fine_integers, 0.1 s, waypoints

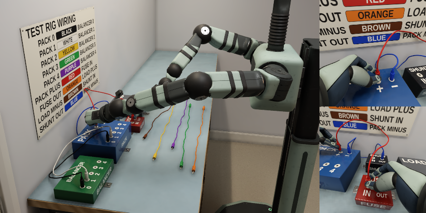R 619 90 66, 18 67 -72, 97 -26 -1, 0, tips 13 32 105, 14 50 106, 6 38 53, -9 36 47. L 733 246 106, 22 -68 -70, -96 -26 -6, 1, tips 14 -29 104, 13 -48 106, 5 -38 53, -8 -36 47. Base. Camera 264 1348 678, 17 -90 -40, -98 -19 1
61946,9034,6556,-20324,-15499,-8072,0,1266,3169,10481,1372,5046,10551,556,3780,5323,-855,3592,4726,73338,24630,10627,20070,-15814,8984,76,1388,-2931,10429,1329,-4781,10626,541,-3753,5287,-819,-3613,4722,0,0,0

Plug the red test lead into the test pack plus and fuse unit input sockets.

61944,9054,6342,-20271,-15409,-8021,0,1365,4643,9985,1558,3606,10057,547,3777,5351,-856,3594,4714,73271,24546,10154,20113,-15807,8782,0,1350,-4260,9983,1595,-3222,10046,536,-3752,5272,-817,-3617,4713,-3,19,5
